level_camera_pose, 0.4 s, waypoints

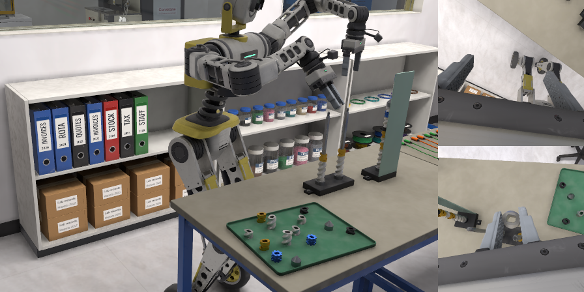R 391 433 1539, 56 74 -38, -56 0 -83, 25. L 522 409 1929, 0 100 0, -56 0 -83, 110. Base. Camera 741, 2 36 93, 100 -4 0
R598608635556574462444500417025 L630602732500600500444500417110 B500500500

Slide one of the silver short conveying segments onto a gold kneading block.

R600609647556574463444500417000
